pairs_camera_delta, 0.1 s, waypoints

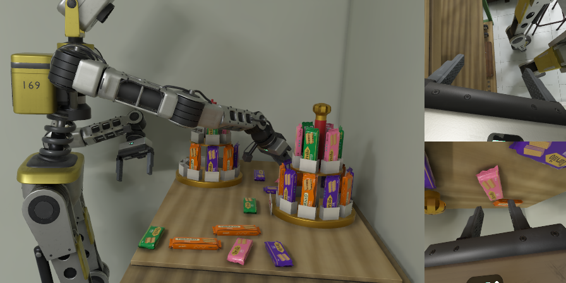R 246 77 1481, 57 64 51, -52 -19 83, 46. L -265 111 1535, 4 89 -45, -91 22 36, 110. Base. Camera 1292, 4 -98 -20

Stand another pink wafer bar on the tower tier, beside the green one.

R: position x=+0 y=+0 z=+0 rotation rx=+0.0 ry=-0.1 rz=+0.0 | L: position x=+0 y=-1 z=+0 | base forward=+0 left=+0 turn_left=+0.0
